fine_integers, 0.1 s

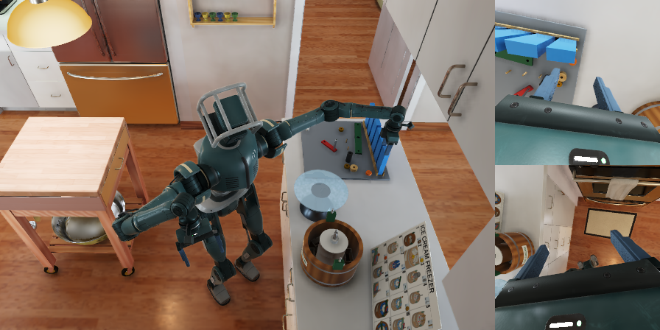R 390 -381 372, 42 0 -91, -32 -94 -15, 110. L 391 670 217, 0 -1 -100, 71 -71 1, 61. Base. Camera 985 -680 1507, -53 43 -73, 64 77 0
38991,-38051,37159,-29464,5353,-6514,11000,39101,67031,21690,28956,11994,20,6069,0,0,0

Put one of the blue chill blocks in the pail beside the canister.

38986,-38032,37192,-29461,5347,-6526,11000,38216,70349,20690,28529,13151,100,6069,11,8,-2
